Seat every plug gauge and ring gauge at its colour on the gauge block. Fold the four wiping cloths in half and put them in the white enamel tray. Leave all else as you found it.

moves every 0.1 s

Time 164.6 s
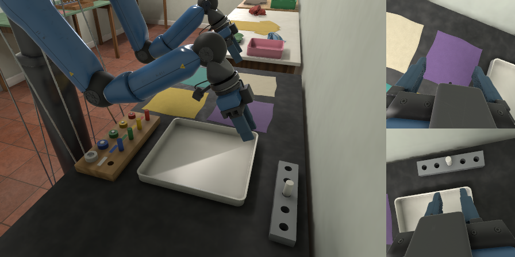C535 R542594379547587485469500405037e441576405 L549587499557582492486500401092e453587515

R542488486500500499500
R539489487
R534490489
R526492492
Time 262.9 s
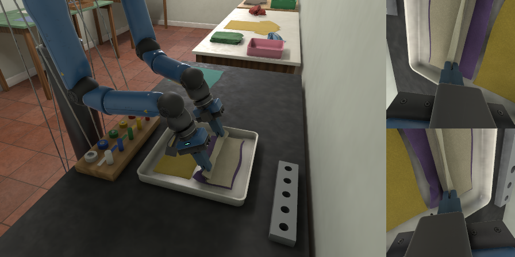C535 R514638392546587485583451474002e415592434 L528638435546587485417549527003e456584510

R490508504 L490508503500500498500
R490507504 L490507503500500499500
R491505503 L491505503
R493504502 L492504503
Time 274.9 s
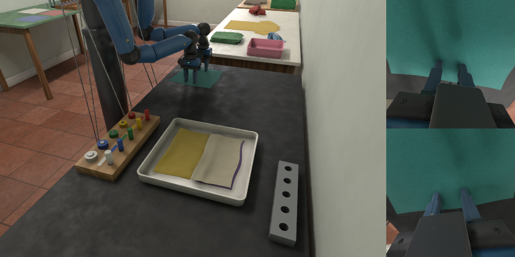C535 R500646567500600500593500462039e434591522 L517646610500600501408500538033e438592615

R500502500500500500504
R500502500500500500490
hold
L500502500499500500492
hold
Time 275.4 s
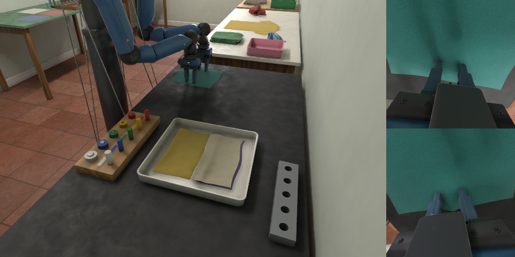C535 R500646567500600500593500462030e434591522 L517646610500600500408500538033e438592615

R500502500500500500497
hold
hold
hold
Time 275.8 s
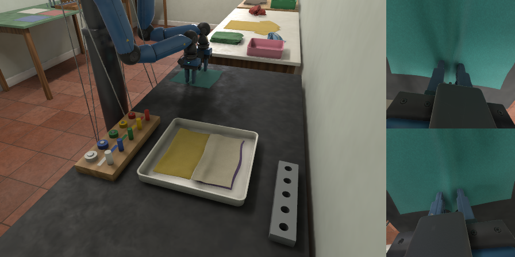C535 R500646567500600500593500462026e434591522 L517646610500600500408500538026e438592615

R500502500500500500492 L501502500500500500493
hold
hold
hold
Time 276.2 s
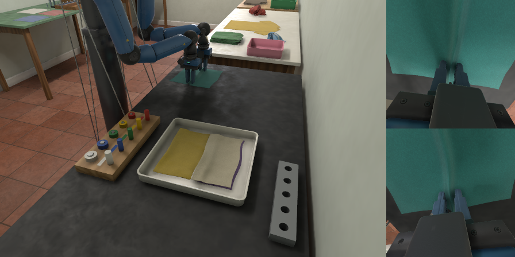C535 R500646567500600500593500462019e434591522 L517646610500600500408500538019e438592615

R501502500500500500492 L501502500500500500492
hold
hold
hold
R501502500500500500494 L500502500500500500494
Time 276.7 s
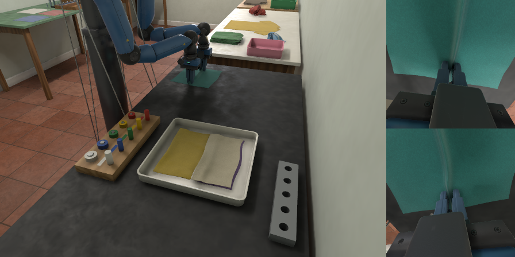C535 R500646567500600500593500462011e434591522 L517646610500600500408500538012e438592615

R501502500500500500494 L500502500500500500494
hold
hold
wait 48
R500495500 L500494500
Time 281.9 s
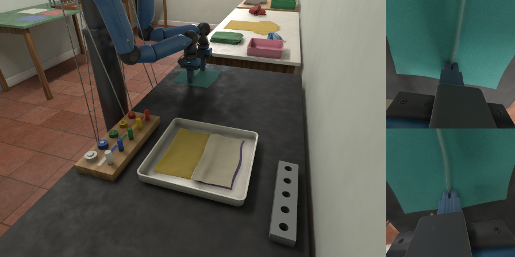C535 R500646567500600500593500462002e434591522 L517646610500600500408500538003e438592615

R501487499 L500487500
R503479498499500497500 L501480499498499498500
R504474496498500494500 L502475497497499495500
R505469493497499491500 L503469494497499491500
